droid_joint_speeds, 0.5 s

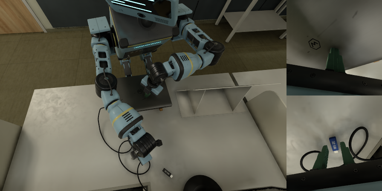R joints 129 12 -104 34 93 -86 99, 725 -242 34, 4 -16 -99, 97 23 1, 31. L joints 134 6 -90 96 100 -78 31, 445 -94 96, -3 -21 -98, 85 51 -14, 0. Torso joints 252. Base. Camera 782 -249 774, -44 17 -88, 33 94 2

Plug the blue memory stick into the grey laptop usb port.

[-0.04, -0.01, 0.00, -0.06, -0.02, 0.02, -0.02, 0.72, 0.00, 0.00, 0.00, 0.00, 0.00, 0.00, 0.00, 1.00, 0.000, 0.000, 0.000, 0.000]
